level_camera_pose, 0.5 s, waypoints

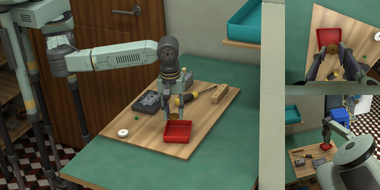R 2 910 1351, -1 100 1, -97 -1 24, 36. Base. Camera 1008, -6 52 85, 99 11 0
R501728588499600501403499524036 B500500500

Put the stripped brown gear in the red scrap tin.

R502731585500600500403500523030
